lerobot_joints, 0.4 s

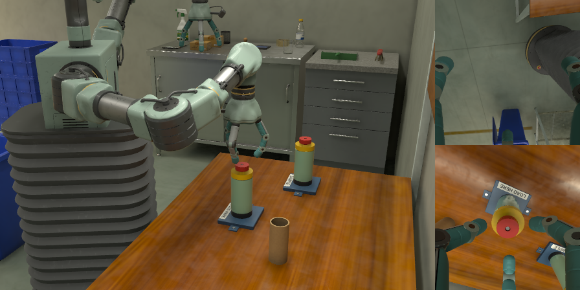R joints 87 50 -71 107 -138 136 128, 468 -271 191, 0 0 -100, 52 86 0, 62, tips 0 -39 147, 36 19 146, -32 22 147. L joints -11 135 25 104 -78 105 -96, 383 355 374, 0 0 -100, 0 -100 0, 142, tips 0 82 147, 71 -41 147, -71 -41 147. Torso joints 365. Base. Camera 341 -1356 635, 5 93 -36, 100 -6 -1
{"right_j1.pos": 87.2, "right_j2.pos": 50.1, "right_j3.pos": -70.7, "right_j4.pos": 107.3, "right_j5.pos": -137.7, "right_j6.pos": 136.1, "right_j7.pos": 127.6, "right_grip.pos": 44, "right_thumb_x.pos": 0.0, "right_thumb_y.pos": -38.6, "right_thumb_z.pos": 146.5, "right_index_x.pos": 36.1, "right_index_y.pos": 18.5, "right_index_z.pos": 146.1, "right_middle_x.pos": -32.0, "right_middle_y.pos": 21.5, "right_middle_z.pos": 146.7, "left_j1.pos": -11.5, "left_j2.pos": 135.5, "left_j3.pos": 24.9, "left_j4.pos": 103.7, "left_j5.pos": -78.0, "left_j6.pos": 104.6, "left_j7.pos": -95.6, "left_grip.pos": 100, "left_thumb_x.pos": 0.0, "left_thumb_y.pos": 82.0, "left_thumb_z.pos": 146.6, "left_index_x.pos": 71.1, "left_index_y.pos": -41.0, "left_index_z.pos": 146.5, "left_middle_x.pos": -71.1, "left_middle_y.pos": -41.0, "left_middle_z.pos": 146.5, "t1.pos": 365.2, "forward.pos": 0.0, "left.pos": 0.0, "turn_left.pos": 0.0}

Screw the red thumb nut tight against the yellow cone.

{"right_j1.pos": 100.7, "right_j2.pos": 48.7, "right_j3.pos": -76.4, "right_j4.pos": 102.4, "right_j5.pos": -132.4, "right_j6.pos": 140.8, "right_j7.pos": 123.3, "right_grip.pos": 47, "right_thumb_x.pos": 0.0, "right_thumb_y.pos": -40.4, "right_thumb_z.pos": 146.4, "right_index_x.pos": 36.5, "right_index_y.pos": 20.7, "right_index_z.pos": 146.1, "right_middle_x.pos": -35.0, "right_middle_y.pos": 21.2, "right_middle_z.pos": 146.2, "left_j1.pos": -11.5, "left_j2.pos": 135.5, "left_j3.pos": 24.9, "left_j4.pos": 103.7, "left_j5.pos": -78.0, "left_j6.pos": 104.5, "left_j7.pos": -95.5, "left_grip.pos": 100, "left_thumb_x.pos": 0.0, "left_thumb_y.pos": 82.0, "left_thumb_z.pos": 146.6, "left_index_x.pos": 71.1, "left_index_y.pos": -41.0, "left_index_z.pos": 146.5, "left_middle_x.pos": -71.1, "left_middle_y.pos": -41.0, "left_middle_z.pos": 146.5, "t1.pos": 365.4, "forward.pos": -0.1, "left.pos": 0.2, "turn_left.pos": 0.0}
